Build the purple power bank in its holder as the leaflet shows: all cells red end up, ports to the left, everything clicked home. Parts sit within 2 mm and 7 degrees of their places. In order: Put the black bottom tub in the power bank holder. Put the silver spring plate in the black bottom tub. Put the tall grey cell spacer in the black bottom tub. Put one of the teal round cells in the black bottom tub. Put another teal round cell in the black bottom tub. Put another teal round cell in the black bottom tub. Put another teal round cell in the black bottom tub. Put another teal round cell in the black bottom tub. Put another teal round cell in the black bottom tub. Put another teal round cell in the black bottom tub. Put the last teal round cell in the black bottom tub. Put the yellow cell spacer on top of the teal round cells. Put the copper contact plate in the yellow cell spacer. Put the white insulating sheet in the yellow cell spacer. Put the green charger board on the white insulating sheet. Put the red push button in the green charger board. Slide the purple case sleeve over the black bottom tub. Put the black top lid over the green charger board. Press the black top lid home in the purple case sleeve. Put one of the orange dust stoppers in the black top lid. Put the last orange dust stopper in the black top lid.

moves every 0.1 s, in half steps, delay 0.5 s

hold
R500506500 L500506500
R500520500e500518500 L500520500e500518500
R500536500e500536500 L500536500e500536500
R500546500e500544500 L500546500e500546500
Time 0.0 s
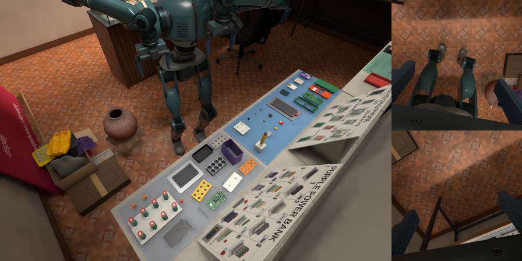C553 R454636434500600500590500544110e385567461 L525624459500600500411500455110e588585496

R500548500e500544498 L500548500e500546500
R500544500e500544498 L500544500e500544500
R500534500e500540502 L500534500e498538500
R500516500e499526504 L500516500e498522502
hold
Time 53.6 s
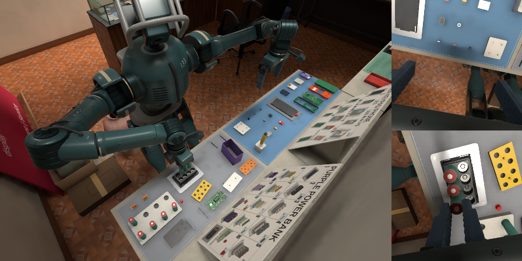C553 R484673339501600501567499425016e413601314 L574639424500600500425500433110e577617491

R500502500500500500514
R500502500500500500508
hold
hold
hold
hold
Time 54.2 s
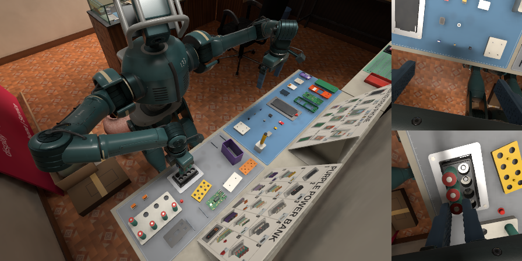C553 R484676339501600501567500425016e414602314 L574639424500600500425500433110e576617491

R500488500
R499476497
R489472486
R477474472500500500504
R460482453e442506507
R445492436e428516509
R438500428499500502500
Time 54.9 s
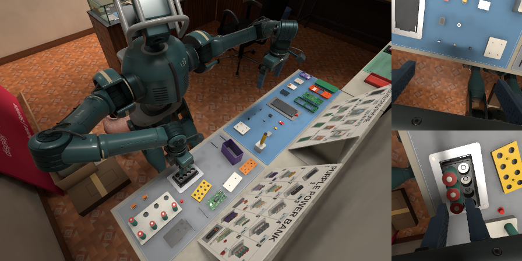C553 R484673339501600500567499426024e413601314 L574639424500600500425500433110e577617491

R435506425
R436508423
R435510425499500502505
R435514425
R437516426498500504500e454524519
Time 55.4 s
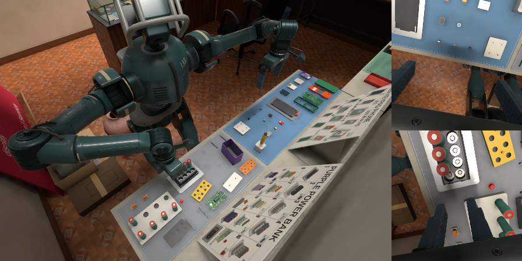C553 R472670326501600501567500425028e397605316 L574639424500600500425500433110e576616491

R441516427498500504497e464518517
R444516433e472520514
R455516449e477518512
R470512465e485508509
R485510480e494504504
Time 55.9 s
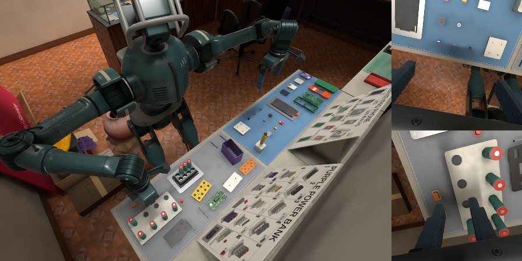C553 R454673305500600501567501426033e380614321 L574639424500600500425500433110e576616491

R496506494
R500504500
hold
hold
R502510501
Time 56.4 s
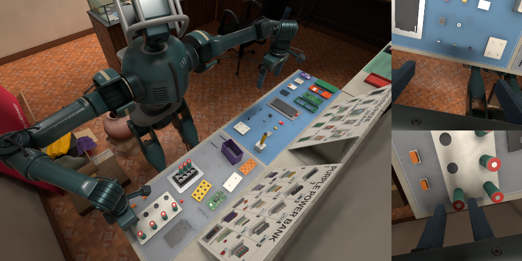C553 R444676293499600501567501426030e375618324 L574639424500600500425500433110e576617491

R502520501497500501500
R500520500
R500512500e498510499
hold
hold
hold
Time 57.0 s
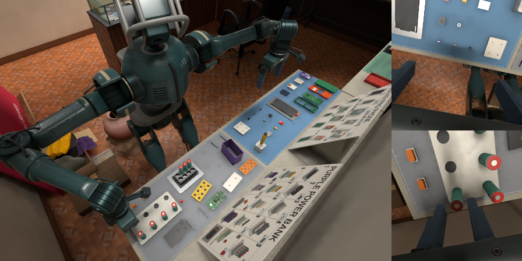C553 R444679293498600500567501426030e376618323 L574639424500600500425500433110e577617491

R500500500500500500478
hold
hold
hold
hold
hold
